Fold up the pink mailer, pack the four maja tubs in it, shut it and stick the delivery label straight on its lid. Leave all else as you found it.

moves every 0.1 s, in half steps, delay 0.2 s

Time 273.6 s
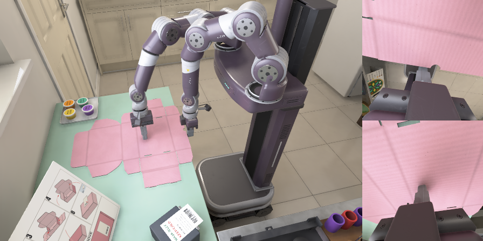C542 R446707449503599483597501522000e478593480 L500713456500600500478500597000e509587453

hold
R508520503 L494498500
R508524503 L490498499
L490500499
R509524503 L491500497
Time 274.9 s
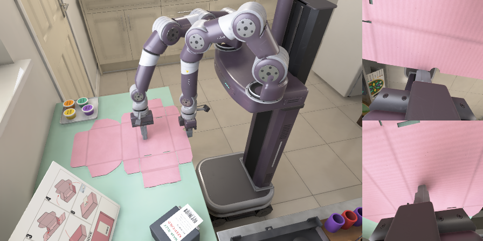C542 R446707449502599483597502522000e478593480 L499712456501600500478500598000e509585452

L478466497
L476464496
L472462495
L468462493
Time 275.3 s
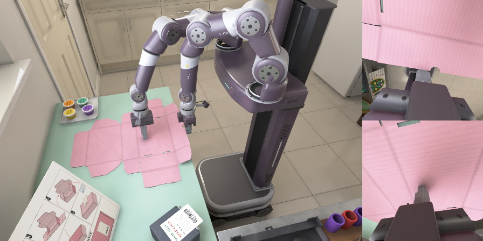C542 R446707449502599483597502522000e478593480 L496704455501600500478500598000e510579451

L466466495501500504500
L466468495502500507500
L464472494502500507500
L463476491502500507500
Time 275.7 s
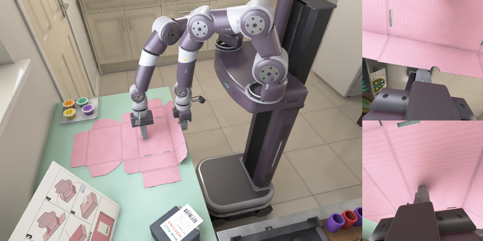C542 R446708449502599483597502522000e478593480 L490697454498600501478499597000e511573448

L457480490501500509500
L459484490501500509500
L474492495
hold
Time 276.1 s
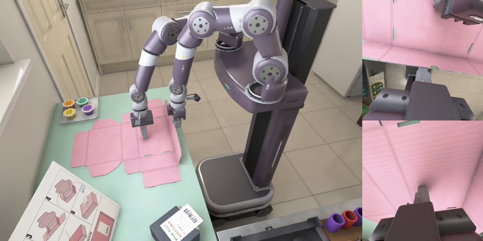C542 R446708449502599483597502522000e478593480 L483694453494600502478497598000e510571445

hold
L496498499
L494498498
R513524505501500490500 L479500495501500509500
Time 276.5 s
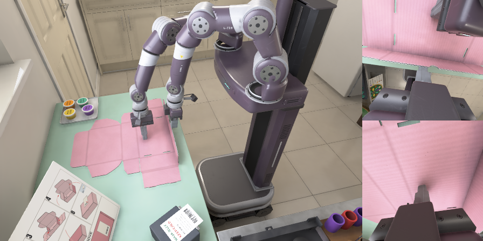C542 R446707449502599483597502522000e478593480 L481693452493600502478496597000e510571445

R513524505503500486500 L461504491503500516500
R513524505503500484500 L455512491504500520500
R513522505504500482500 L457518490503500522500
R513522505504500482500 L465522490501500522500e483522494
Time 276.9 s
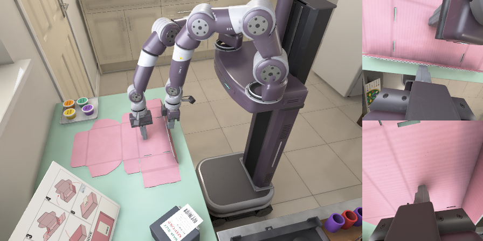C542 R446708449509598485597494522000e477595480 L474695451482598504478492597000e509573444

R513522505503500486500 L471524492502500520500e480524497
R513522505501500490500 L477526494503500516500
L481526494502500513500
L479532493500500513500
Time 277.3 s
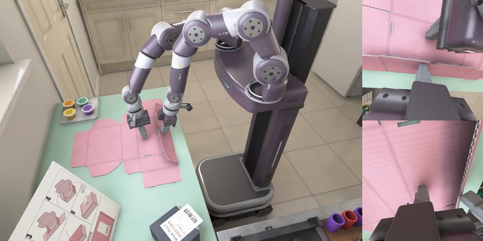C542 R446707449515598486597488523000e477599481 L469699450471595506480488597000e506577443

L477536494501498511500
L480532495
L487522495501498496500
R511520504 L506496500500498483500
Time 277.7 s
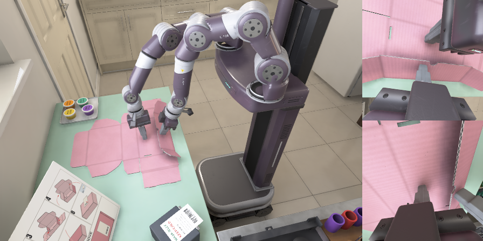C542 R447707449514598486597489523000e477599481 L467701449462592506481486597000e506581443

R509518503 L530470506496500469500
R509516503 L551458511494500462500
R508514503 L559460514495500465500e515458512
R508512503 L539476509495500477500e512480508
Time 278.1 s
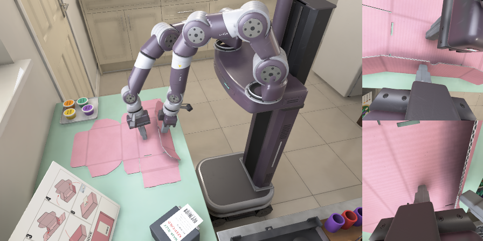C542 R447707449517598487597487522000e476599481 L473696450480598504479492597000e507573444

R506510502 Le503496503
hold
hold
R504472508502508501500 L516486497503470499500
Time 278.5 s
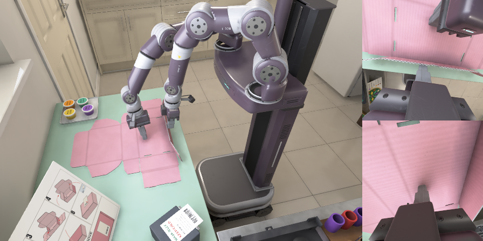C542 R447707449517598487596486522000e476599481 L477693451490599502479496598000e509571445

R504436514503516503500 L530472491503440497500
R502416524505520504500 L536470483503428497500
R508418539507520504500 L536474474503428497500
R511428554507520504500 L533478467503428497500
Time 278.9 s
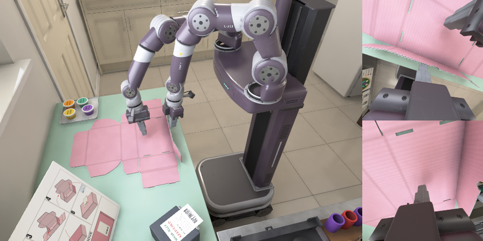C542 R447695453513598488599488511000e478586483 L483688448491600500440494580000e513566444

R516440565508520503510 L526484460503428497500
R523454574508518503507 L522488459503428497500
R530466580507518504500 L521490457503428497500
R535478584507520504506 L520492454503430497500
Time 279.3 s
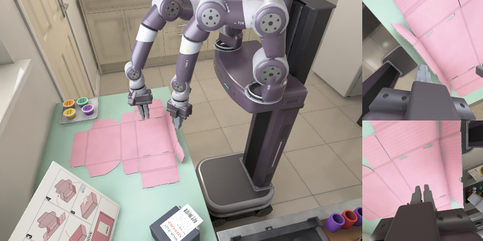C542 R450684465509599490600491498004e481569489 L488685441493600499410494543000e517562439

R538486585508520503513 L518496453503430497510
R542496582508520503500 L516498453503430497500
R547504578508520503506 L514500452503428497509
R552510575507520504500 L514504454503428497500
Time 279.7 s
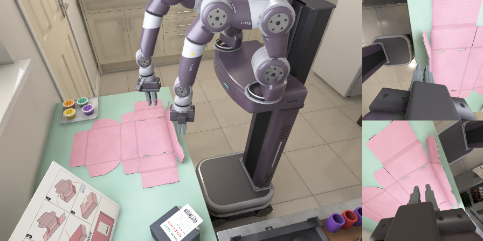C542 R458681483505600494598494483017e483560498 L491684431496600499400496491010e519561432

R556516570507518504507 L512508453503430497509
R557520562507518504500 L509510455501434496500
R558524552508518503506 L508512458501438498509
R543518536506512502500 L505508472500458500500
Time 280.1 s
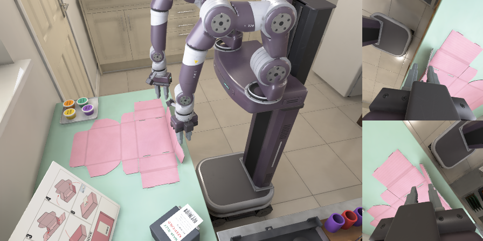C542 R471685499501600498595499468036e483558503 L494686420500600500422500437036e519562425

R522508516 L504502489500482500500
hold
L500500500
L500500500
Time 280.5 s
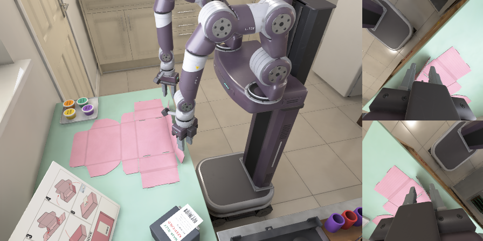C542 R475686502500600500593500464036e483559504 L494686418500600501432500427036e518563422

hold
hold
R501504503500492500500 L501504498500510500500
R498510506500478500500 L496510492498524499500
R496514507499470502500 L495512490498532499500
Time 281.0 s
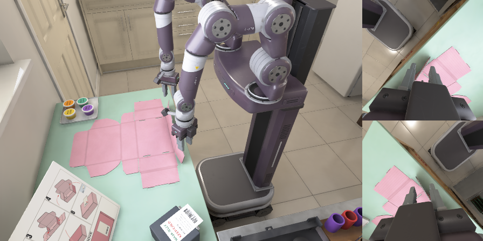C542 R475687502500600500594500466036e483559504 L494687417500600500429500429036e518564422

R494514506499468502500 L493512489500534500500
R494518506500472500500 L495518490500532500500
R494528506500478500496 L492528491499526502497
R493544502499486502500 L492544493499516502500
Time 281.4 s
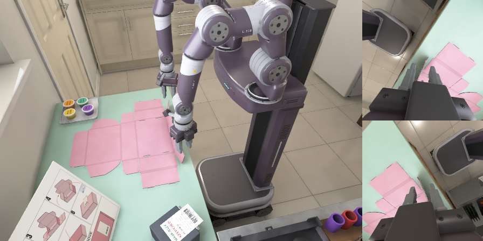C542 R473691503500600500599500488036e481563505 L493690415500600500414500448036e515567420

R490556499 L491558497
R494544498 L494546498
R498518499 L498518499
L502500501
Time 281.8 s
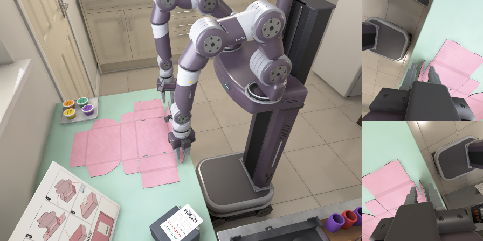C542 R471701503500600500600500494032e476573504 L491701414500600500411500455033e510576419

R504496501500500500468 L504498501500500500467
hold
hold
hold
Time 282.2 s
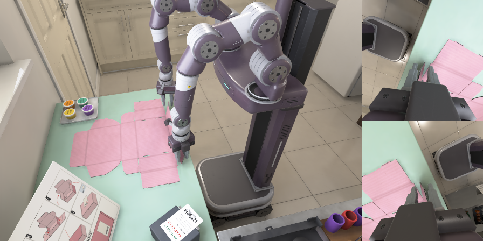C542 R471701503500600500600500494007e476573504 L490701414500600500411500454006e510576419

hold
hold
hold
hold
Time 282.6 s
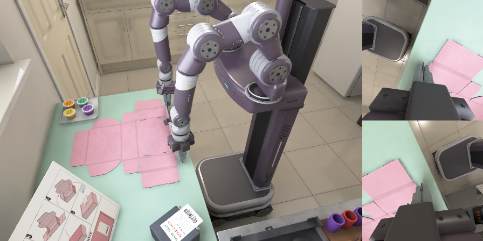C542 R471701503499600500600501494006e476573504 L490701414500600500411499454006e510576419

L479502495500536500500
L453502488500570500500
L445502494500584500500
L449504501500584500500
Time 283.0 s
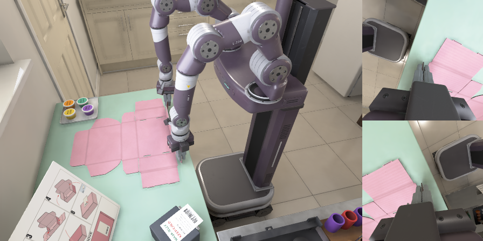C542 R471701503500600500600500494006e476573504 L487701412500600499404500471006e509577418

L454504510500582500500
R503500499497498501500 L456504517499582502500
L461504522499582502500
R498498499497496501500 L463504528499578502500
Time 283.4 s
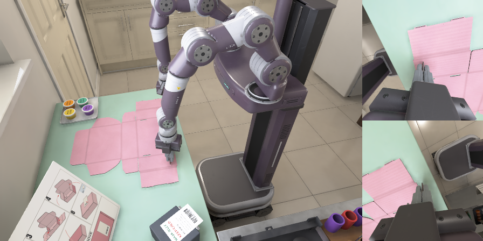C542 R471701503501600501600500494006e476573504 L475701413501600500409500541006e505580419

R488498498497482501500 L474504527499564502500
R478498497499468502500 L483502524499548502500
R474498495499460504500 L488502521499538502500
R478500497499460504500 L489502520499536502500
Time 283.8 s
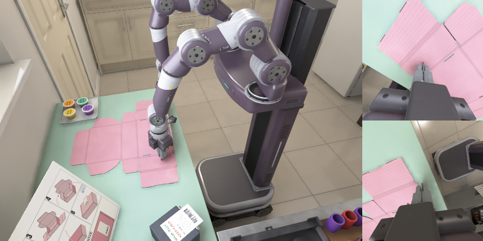C542 R468701503501600500600499506006e476573505 L469701418501600501440500580006e502582423

R485502495499464502500 L492502518497532501500
R481498494500470500500 L494502517499528502500
R480498491500474500500 L497502516499524502500
R480498491500474500500 L497502516499524502500
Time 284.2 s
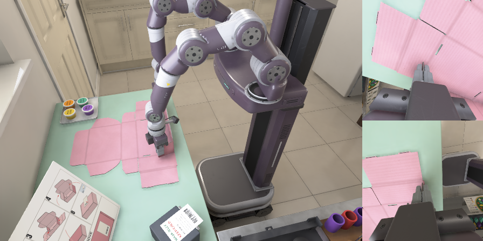C542 R465701502500600500596500529006e474574504 L467701421501600500460500592006e501582425

R480498489500474500500 L497502516500524500500
R479498488500474500500 L497502516500522500500
R479496488500470500500 L498502518499528502500
R475496481499450502500 L500502532499550502500
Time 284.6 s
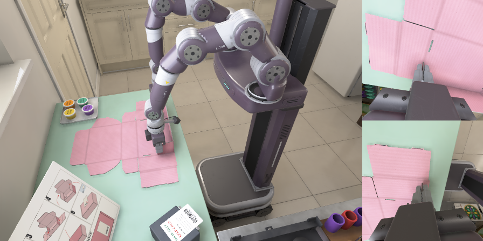C542 R462701501500600500588500548006e473574504 L466701424501600500478500598006e501583427

R472498471499428502500 L502502543499570502500
R474498464500418500500 L509502548499580502500
R476498458499416502500 L516502546500582500500
R484498454499416502500 L523502544500582500500
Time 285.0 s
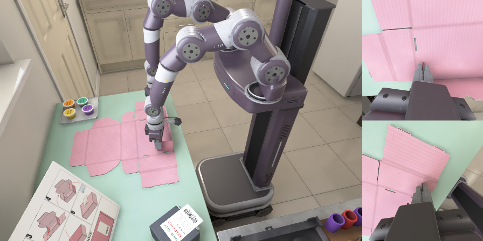C542 R455701496501600500553499585006e473576501 L466701432500600500529500596006e501582432

R491496452499418502500 L531502540498582499500
R497496453499418502500 L536502536498582499500
R504496453499418502500 L536504529499574497500
R512496453499418502500 L524504517499546497500
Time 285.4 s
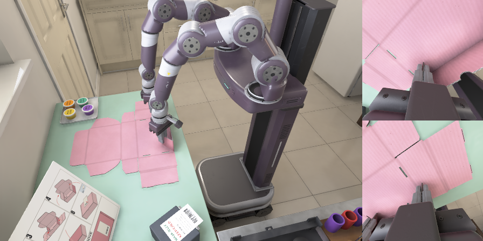C542 R453701487501600500501500600006e475577494 L471701439499600500574500567006e503580437

R516496453499418502500 L509504505501512498500
R521496457499418502500 L494504494501476498500
R526496460499420502500e511498480 L481504483501446498500e496516488
R534496467500418500500 L475504474498428499500
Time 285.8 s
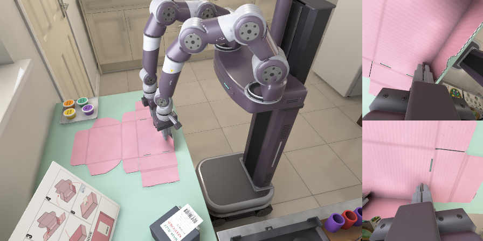C542 R457702477501600500435500576006e478578488 L473701441500600501584500554006e503580438

R539496473500416500500 L477504469498424499500
R544496481499416502500 L479502463500424500500
R541496486499426502500 L483502463499424502500
R525498494500456500500 L490502461499424502500
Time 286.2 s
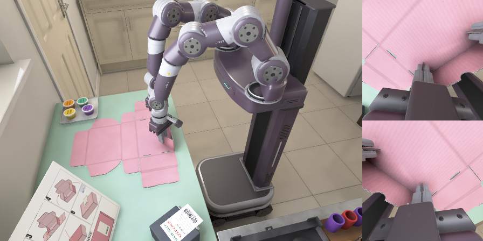C542 R464701472501600500405500531006e482576482 L468701436501600500550499587006e502582434

R509498499500486500500 L490502461499424502500
R489498502500524500500 L495502460499424502500
R470498507500556500500 L500502464499430502500
R460496512500572500500 L503502478499458502500
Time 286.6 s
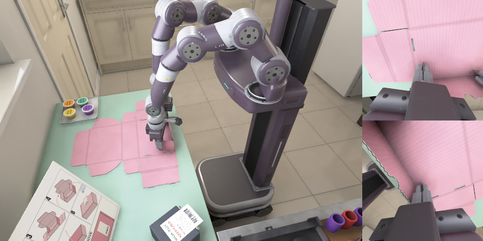C542 R467701471500600500400500510006e483576481 L466701427501600501496500600006e501583428

R463496517499574502500 L502502494499486502500
R466498524499574504500
R469498528497574503500 L502502501
R473498531497574501500
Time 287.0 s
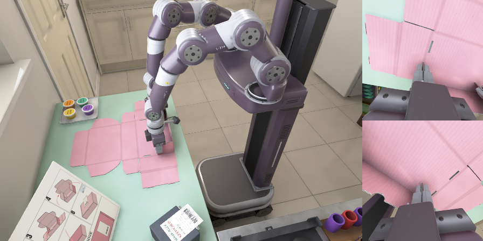C542 R459701475501600501424500565006e479577486 L466701423500600500471500596006e501583426

R478496535499574502500
R483496538499574502500
R488498536499566502516 L502502501500500500516
R495498521499538502500
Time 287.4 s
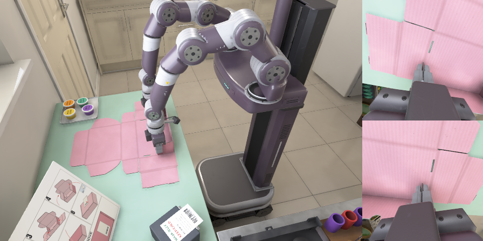C542 R454701482501600500471500596006e476578492 L466701423500600501471499596006e501583426

R499498508501512503500
hold
R504488499 L503488499
R501448503 L501448498
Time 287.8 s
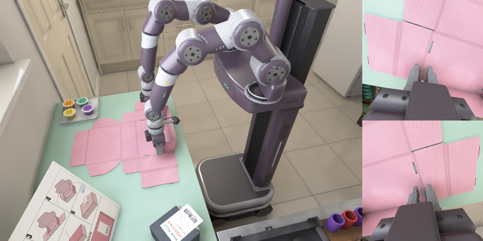C542 R452701485500600500488500599022e475577494 L466701423500600500471500596022e501583426

R490416505 L492414493
R460422505498498499500 L467422480500502500500
R429448503496496499525 L438448466503504499525
R409480500494496498500 L418478461504504499500
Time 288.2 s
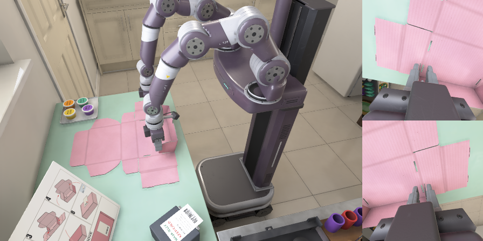C542 R450689485500600500487500599022e479567497 L464690422499600500471499596022e504574425

R405504499494494498540 L414502462506506502536
R410528499494492498532 L417528465508508503500
R423548497494492500520 L428550469508506503517
R446576496493494502500 L450576479505506504500
